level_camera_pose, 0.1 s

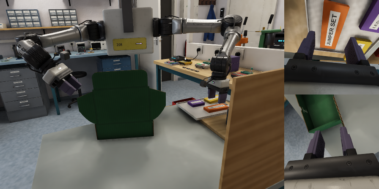R -278 204 663, 68 74 -4, -16 9 -98, 36. L 360 346 838, 0 100 0, -30 0 95, 65. Camera 429, -2 34 94, 100 5 0
R431551416568574496484509402036 L590586460500600500470500595065

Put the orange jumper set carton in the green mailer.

R432547412581559501498505400036 L590589460501600500470500596065
